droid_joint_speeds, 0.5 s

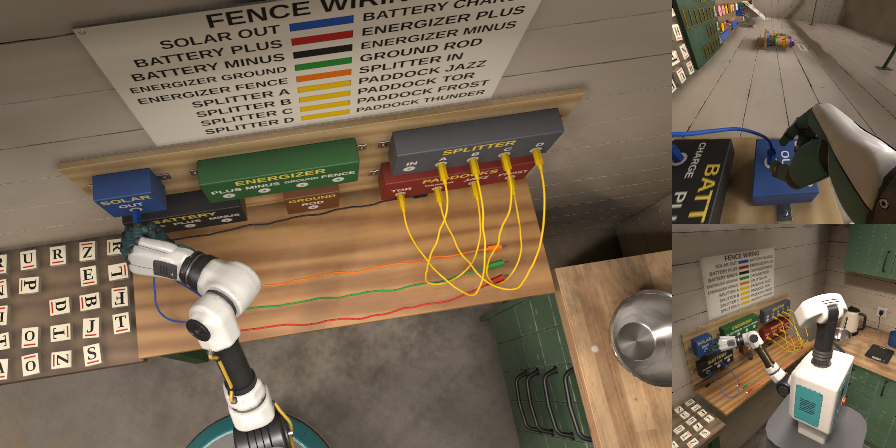R joints 30 1 112 49 -71 -84, 614 -88 259, 88 19 -44, -2 93 37, 13, tips 15 27 124, 15 67 126, 6 44 70, -10 41 62, -21 38 56. Torso joints 428. Base. Camera 244 -340 1293, 26 -8 -96, -29 -96 0

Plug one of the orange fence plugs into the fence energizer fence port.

[-0.27, 0.97, 0.41, 1.05, 0.14, 0.02, 0.87, 0.000, 0.000, 0.000, 0.000, 0.000, 0.000, 0.001, -0.001, 0.005, 0.000, 0.000, 0.005, -0.001, 0.000, 0.003, 0.000, 0.000, 0.000, 0.000]
